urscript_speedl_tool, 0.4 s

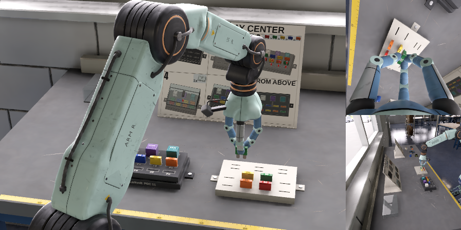R 148 733 1196, 1 100 0, 23 0 97, 3, tips 0 -13 146, 5 6 145, -5 5 145. Base. Camera 844, -1 47 88, 100 3 0

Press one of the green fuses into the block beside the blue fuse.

speedl(in_tool([0.231, 0.003, -0.002, 0.00, 0.00, 0.00]), a=5)
rq_move(214)
set_thumb([0.000, 0.000, 0.000])
set_index([0.000, 0.000, 0.000])
set_middle([0.000, 0.000, 0.000])
set_base([0.000, 0.000, 0.000])
